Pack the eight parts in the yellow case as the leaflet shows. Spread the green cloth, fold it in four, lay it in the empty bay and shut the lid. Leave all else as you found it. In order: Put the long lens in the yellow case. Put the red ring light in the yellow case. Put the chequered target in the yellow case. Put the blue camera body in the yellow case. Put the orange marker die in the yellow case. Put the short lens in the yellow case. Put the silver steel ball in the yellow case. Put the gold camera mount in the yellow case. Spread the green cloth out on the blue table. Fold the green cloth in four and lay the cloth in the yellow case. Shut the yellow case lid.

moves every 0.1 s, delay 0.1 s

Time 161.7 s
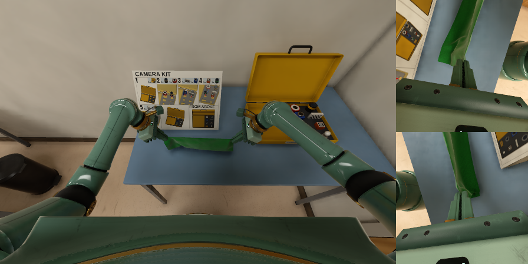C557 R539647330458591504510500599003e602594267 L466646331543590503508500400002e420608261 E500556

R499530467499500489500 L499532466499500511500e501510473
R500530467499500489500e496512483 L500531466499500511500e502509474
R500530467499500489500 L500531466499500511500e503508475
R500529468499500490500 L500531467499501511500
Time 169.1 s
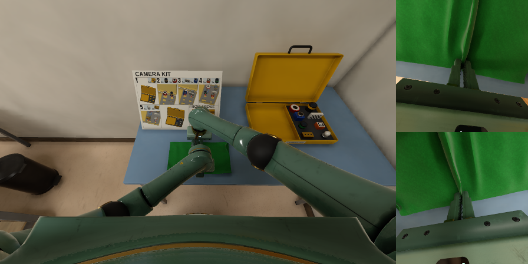C556 R501670343499600499400499503004e543587291 L503670309501598518600499499008e445613255 E500556

hold
hold
R501502499500500499504
hold
hold
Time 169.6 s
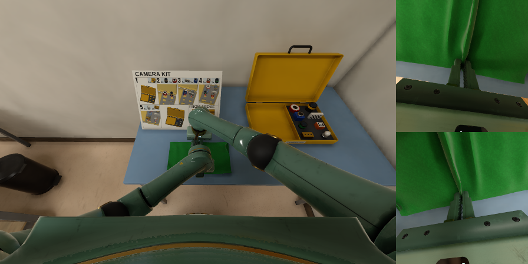C556 R501670343499600499400499503005e543587291 L503670309501598518600499499008e445613255 E500556

R502490498495500500500 L498490498500501501500
R503477495491501500500 L496478496500503501500
R505466493489504500500 L495467494500505501500
R506460491490507500500 L493463492500508501500
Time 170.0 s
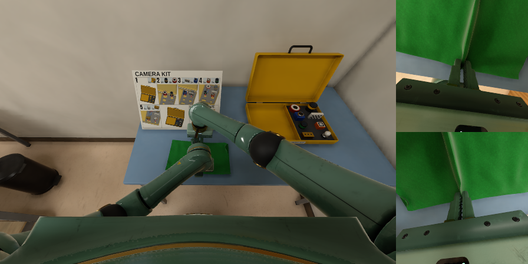C557 R502664341499600491400500505004e544586291 L502664307501598518600500496008e444613253 E500556

R508458489492511501500 L492461492500511501500e497502493
R509459488494514500500 L490461492500514501500e497501495
R510461486496519500500 L488461492500519501500
R511461483497523500500 L487462492500523500500
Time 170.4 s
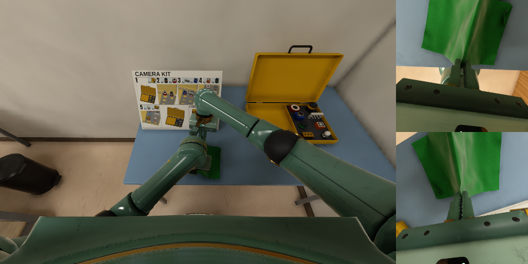C557 R505647337496598483402500522004e555586293 L498647304504598518598500478008e443614250 E500556

R513464479497527500500e540498499 L486464493500527500500
R514466478497530501500 L484465495501531500500
R514469475497532501500 L483468498501534499500e484497512
R513472471497535501500 L484471499501536499500e464490531
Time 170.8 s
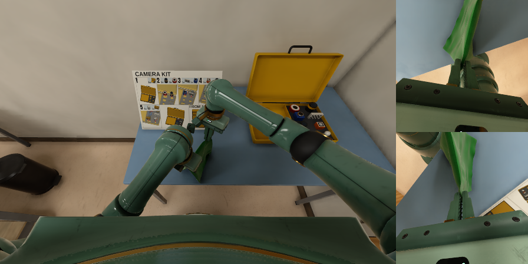C557 R510632328487598484419499559004e572586292 L492632302513598517580500440008e440615248 E500556

R511476469497537501500 L485475502501537499500e453482543
R510479467498538502500 L487479503500538498500e453476543
R508482466498538502500 L489482505499537498500e460474538
R506485467498536502500 L491485505499535498500e468474532
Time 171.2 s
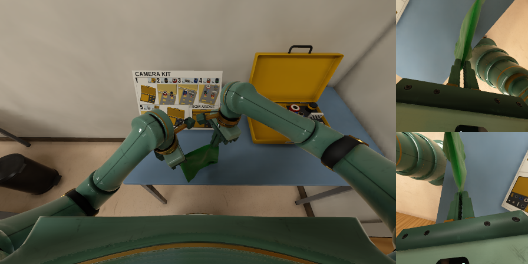C557 R515621313477597493467499595004e592584286 L485622303522597508532500405007e420606266 E500556

R504489472498530502500 L494489505500529498504e475477525
R503493480499523501500 L496492505500522498500e482481519
R502496489499513500500 L497495503500513499500e490488511
hold
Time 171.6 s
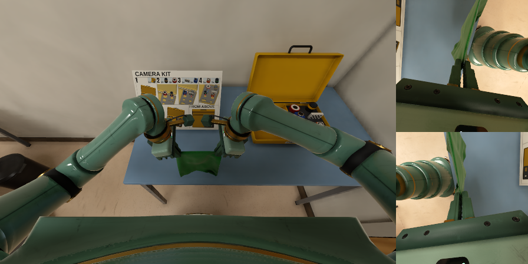C557 R516618305474597500500500600004e597584283 L484618305526597500500500400007e412598275 E500556

hold
hold
hold
hold
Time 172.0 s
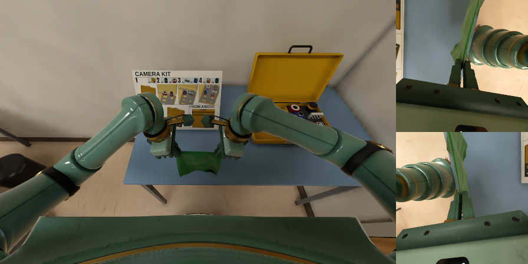C557 R516618304474596499501501600004e597584283 L484618304526597500499500400007e412598275 E500556

hold
hold
hold
hold
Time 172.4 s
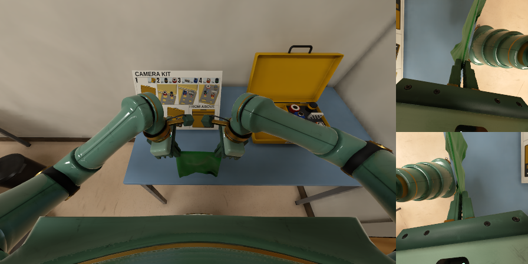C557 R516618304474596499501501600004e597584283 L484618304526597500499500400007e412598275 E500556

hold
hold
hold
L499500501
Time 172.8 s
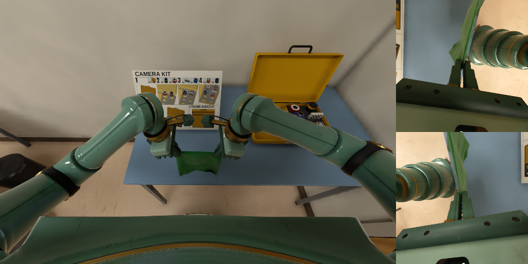C557 R516618304474596499501501600004e597584283 L484618304526597500499500400007e412598275 E500556

B501497500
B503490500
B506480500
B509471499
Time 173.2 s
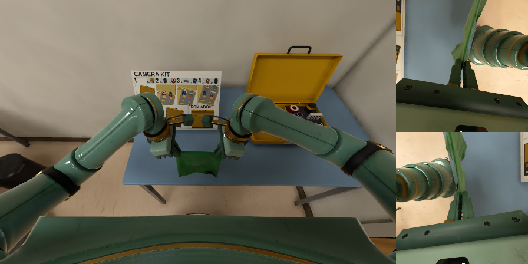C556 R517618304474597500501501600004e597584283 L484618305526597500499500400007e412598275 E500556

B512462499
B514455500
B516448500
B518442499
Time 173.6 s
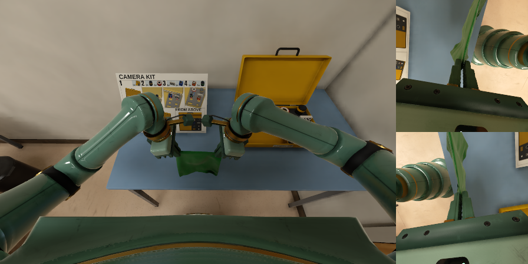C556 R516618304474597500501501600004e598584284 L484618305526597500499500400007e413598275 E500556

B520437499
B520435499
L499500500 B521433499
B521433499
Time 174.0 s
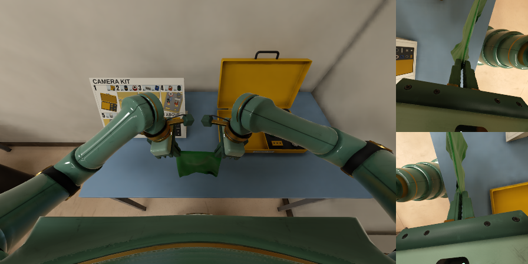C557 R516618304474596499501501600004e597584283 L484618305526597500499500400007e412598275 E500556

B520434499
B519437499
B518442499
B516448499
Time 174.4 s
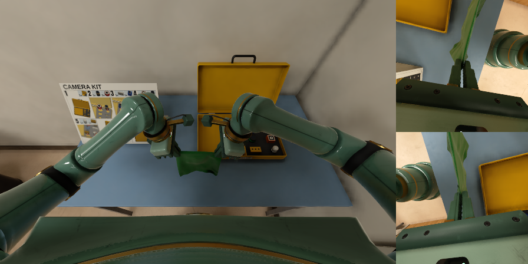C557 R516618304474596499501501600004e594584282 L483618305525597500499500400007e408598273 E500556

B514454499
B512462500
B510470500
B507480499
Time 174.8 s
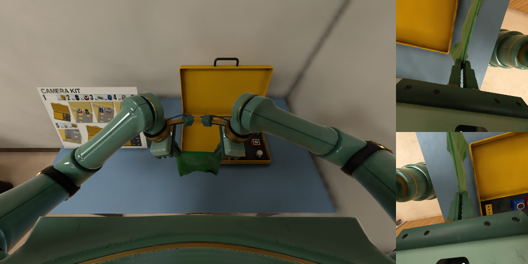C557 R516618304473596499501501600004e595584283 L483618305525597500499500400007e410598274 E500556

B503490500
hold
hold
hold
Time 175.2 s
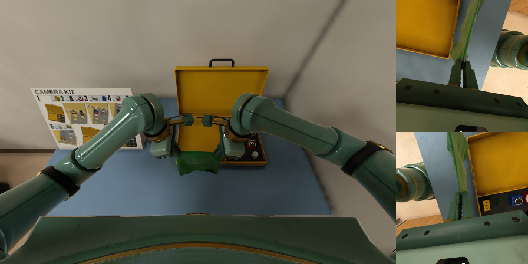C556 R516618304474596499501501600004e598584284 L484618305526597500499500400007e412598275 E500556

R502500501
hold
hold
R499499499500500500500 L499500499500500500500
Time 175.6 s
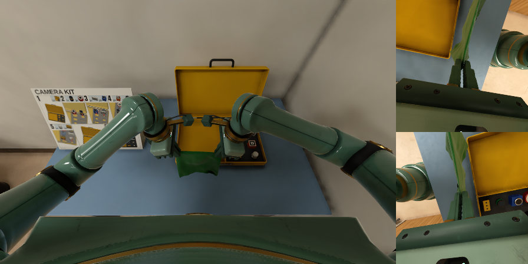C557 R516618304474596500501501600004e597584283 L484618305526597500499500400007e412598275 E500556

L500500500
R501500500
hold
hold
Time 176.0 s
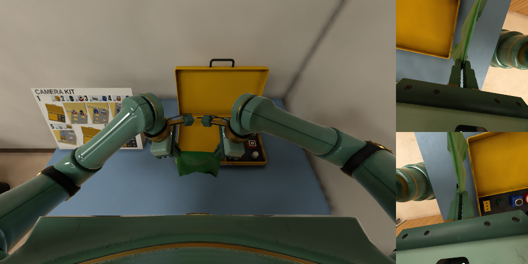C557 R516618304474596499501501600004e597584283 L484618305526597499499500400007e412598274 E500556

hold
hold
hold
hold
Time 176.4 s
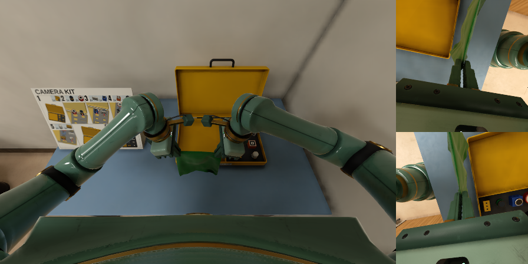C557 R516618304474596499501501600004e597584283 L484618305526597500499500400007e412598274 E500556

hold
hold
hold
hold
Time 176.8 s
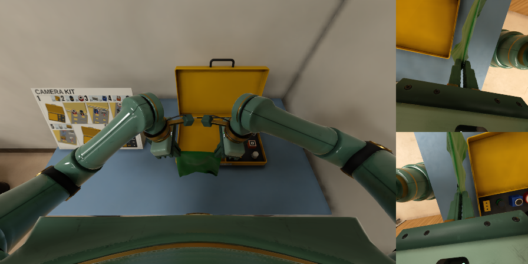C557 R516618304474596499501501600004e597584283 L484618305526597500499500400007e412598274 E500556

hold
hold
hold
hold
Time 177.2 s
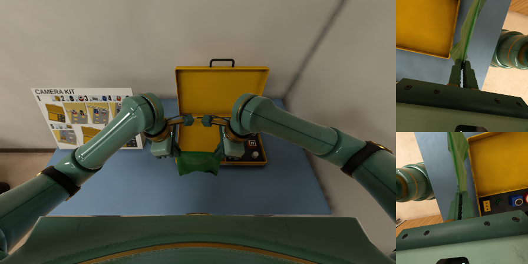C557 R516618304474596499501501600004e597584283 L484618305526597500499500400007e412598274 E500556

hold
hold
hold
hold
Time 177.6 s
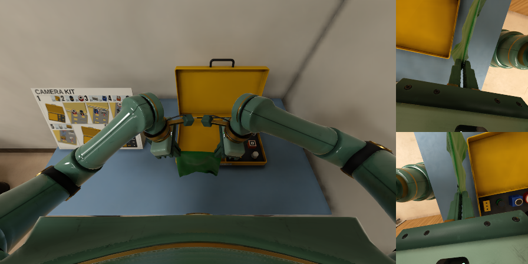C557 R516618304474596499501501600004e597584283 L484618305526597500499500400007e412598274 E500556

hold
hold
hold
R505508508502500500500 L504507508502500500500
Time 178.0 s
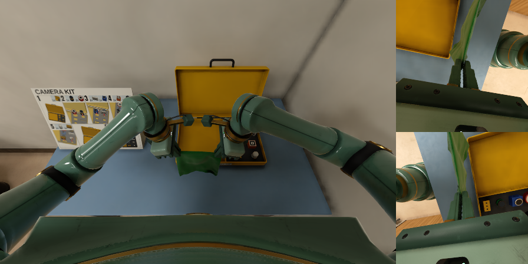C557 R516618304474596499501501600004e597584283 L484618305526597500499500400007e412598274 E500556

R509516518505500499500 L508516517505500500500
R512523526507500499500 L511523525506499500500
R512526531508500499500 L510526531508499501500
R509527535508500499500 L507526535508499501500e526513490
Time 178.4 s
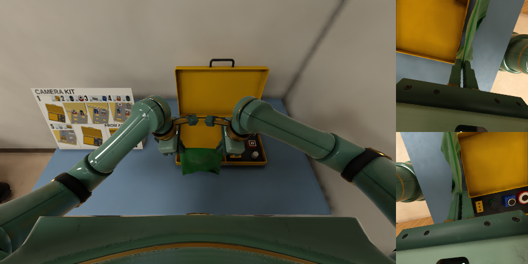C557 R520627315474596507500493600004e598588279 L488627315526596506499507400007e421604270 E500556

R505526536508500499500 L504525537508500501500
R503524538507500498500 L501524538508500501500
R502523538507501498500 L499523538508499502500
R501523536507501498500 L499522537507499502500
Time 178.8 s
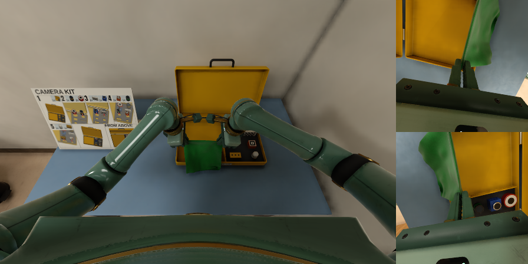C557 R521636328476596515500485599004e595591278 L489636328524596515499515401007e427605270 E500556

R501523534506500498500 L499522534506500501500
R501522531506500499500 L499521531506500501500
R501521530505501499500 L499521529505499501500
R500521528505501499500 L499521529505499501504
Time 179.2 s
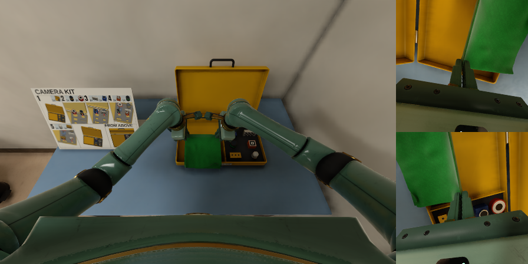C557 R522647344478595523500477597004e586593281 L489647344522595522500523403004e431603275 E500556

R500521528505500499500 L499521528505500501500
R500522528505500499500 L499521528505500501500
R501522528505500499500 L499521528505499501500
R501522527505501499500 L500522528505499501500
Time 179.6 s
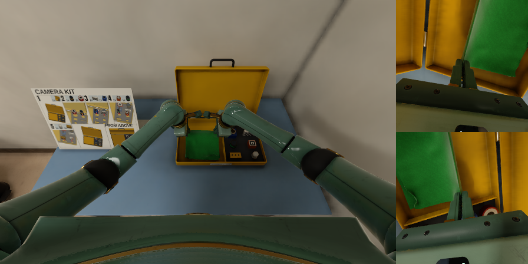C557 R521655354479594527500472596004e580593283 L489656354521594527500528404004e435600279 E500556

R501521527504501499500 L500521527504500501500
R500519524504500499500 L499518525504500501500
R500516520504500499500 L499515520504500501500
R501509512 L500508512
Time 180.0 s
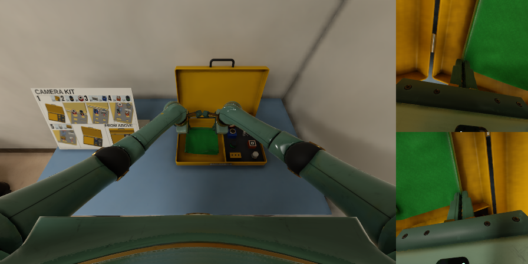C557 R521664365480593532500467594004e570592287 L489664365520593532499533405004e443595286 E500556

hold
hold
R500500499
R500500500500500500524 L499500500500499500524
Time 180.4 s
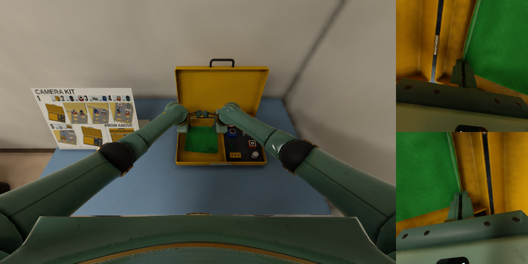C557 R522665367481592534500466594004e566591289 L489666367519592533499534406004e446592288 E500556

hold
hold
hold
R500499498 L500498499
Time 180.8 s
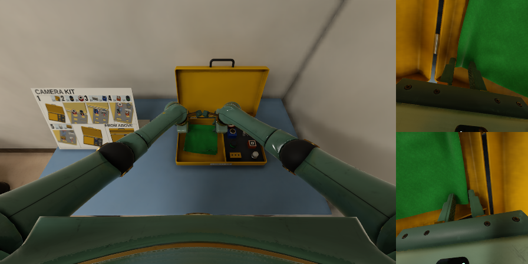C557 R522665367481592534500465594028e566591289 L489666367519592533500534406028e446592288 E500556

R502489494 L498487495
R504477491 L495475491
R506465489501500499500 L491466485500498499500
R507459488502501499500 L487463480500495498503
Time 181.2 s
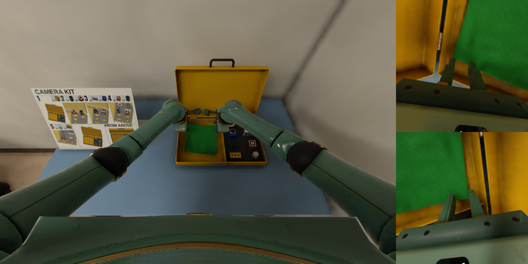C557 R523659365481592534500465594028e572592287 L488659364519592534501534406028e441595285 E500556

R507454491504501498500 L480464475499487496500
R506449495507501497500 L473468469498479493505
R505442500511503496500 L465474463498470491500
R504437504514504495500 L459479458498463489505
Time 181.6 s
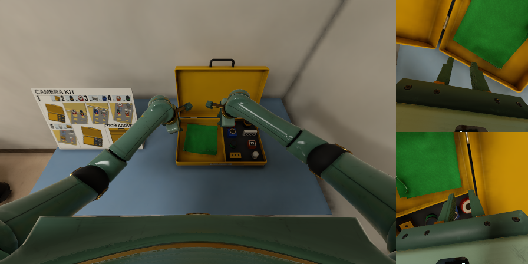C557 R526636362486588545501455589028e585589285 L476643351517591538531531410035e425604271 E500556

R503435508515504494500 L457481456498460488500e485521448
R503435513515504494500 L456482456498459488504e493518447
R504437522514503494500 L456483456497459488500e498515449
R503441530512503495500 L456483456497460488504e504512451
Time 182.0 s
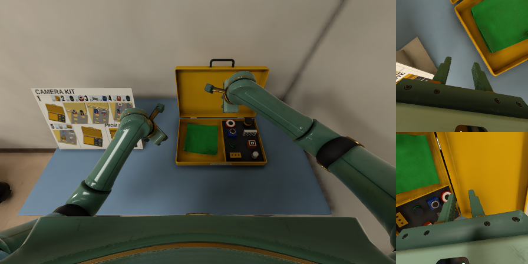C557 R528612366495579561501439579028e587586288 L459636335511590543576521438044e421611254 E500556

R501449539509502496500 L457483457497461488500
R501456546507502498500 L460484460497463490500
R501465550504501499500 L468488468498470492500
R501473549502500499497 L478492477498479494500
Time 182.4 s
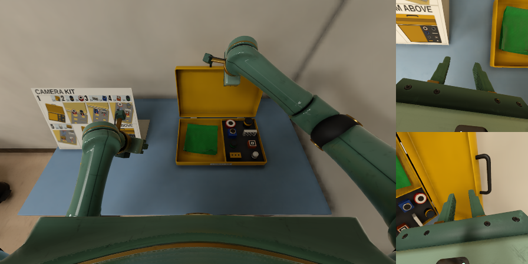C556 R528590386501571570500430571028e579572300 L441629317502590543600502490048e425615232 E500556

R500480539501500500497 L488496487499489497500
R500486527 L496499495499496500500
R500493514
hold
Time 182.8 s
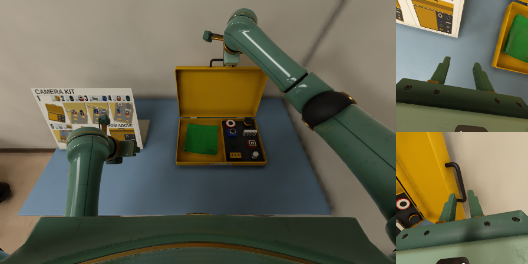C557 R529584398501571570500430571025e572564304 L438628313500591542600500500048e428615229 E500556

R500500500
hold
R500501501
R499508506
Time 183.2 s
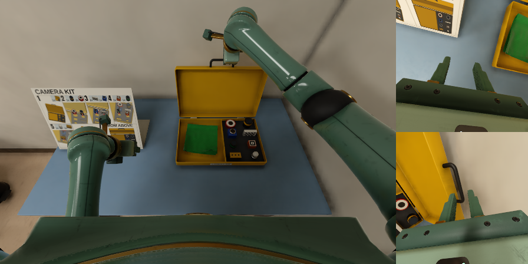C557 R529584399501571571500429571025e572564305 L438628313500591542600500500048e428616229 E500556

R499515512
R499518515
R499517515
R500514514
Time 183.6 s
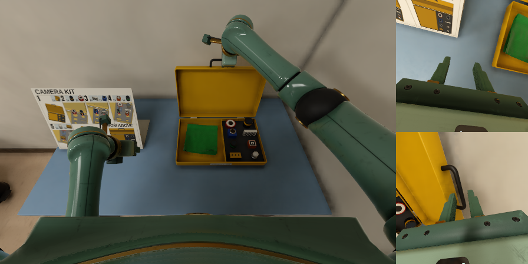C557 R528590404501571570500430571025e568564305 L438628313500591542600500500048e428616229 E500556

R500512512
R501507507
R500502502
hold
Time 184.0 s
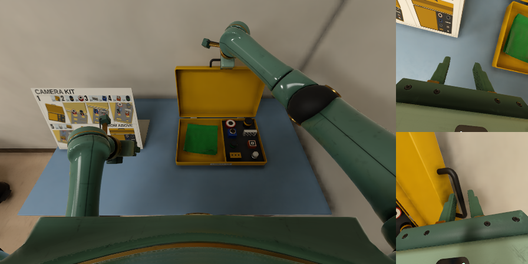C557 R528594408500571571500429571025e563562306 L438628313500591542600500500048e428616229 E500556

R500499499500500500496
hold
R500500500500500500496
hold
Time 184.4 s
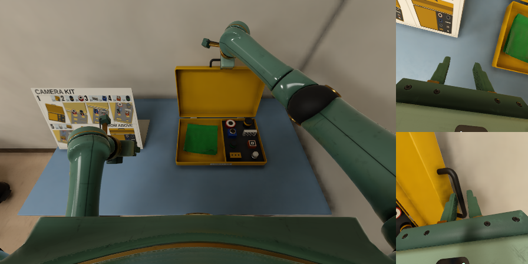C557 R528594408500571571500429571017e563562306 L438628313500591542600500500048e428616229 E500556

R500500500500500500496
hold
R500499500500500500497
hold
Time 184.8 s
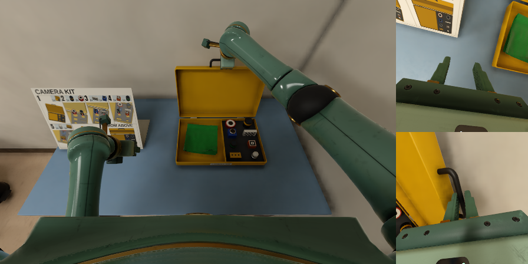C557 R528595408501571570500430571011e563562306 L438628313500591542600500500048e428616229 E500556

R500498500501500500497
hold
hold
hold
R500494488
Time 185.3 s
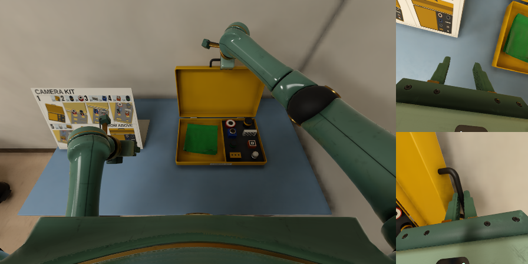C557 R528595408501571571501429571010e563563306 L438628313500591542600500500048e428616229 E500556

R500491475
R500489462502499500500
R500489453502499499500
R500492448502499499500
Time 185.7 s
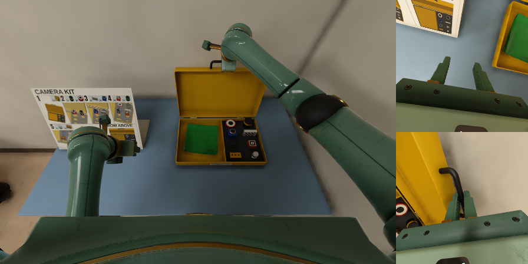C557 R528592396500569572501428569010e575571301 L438628313500591542600500500048e428615229 E500556

R500496447502500499500
R500500447502500499500e523520481
R500505447502499499500e521519480
R500509447
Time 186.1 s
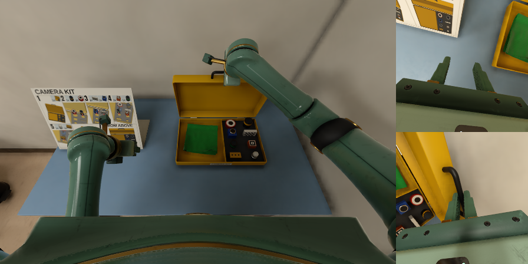C557 R528591377501567574501426567010e583578295 L438628313500591542600500500048e428616229 E500556

R500513448501500500500
R500518450501500500500
R500522451501500499500
R500526454501499499500
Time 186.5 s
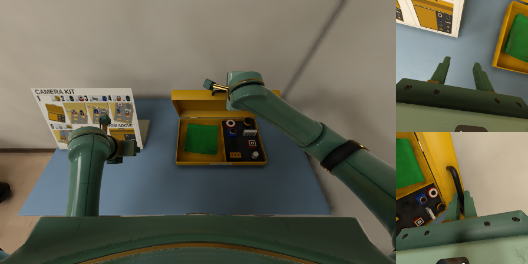C557 R528597353500564577501423564010e590590282 L438628313500591542600500500048e428616229 E500556

R500530456501499499500
R500534458501500499500
R500537461501500499500e512512473
R500540465502499499500e513509475
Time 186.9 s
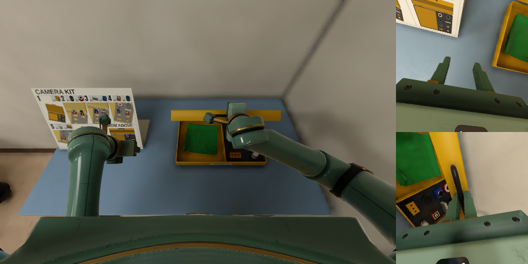C556 R528608336500562578501422562010e594596272 L438628313500591542600500500048e427616229 E500556

R500543468e511508476
R500546471501500500500e508508478
R501547475502500500500e506506481
R501547479e503506484
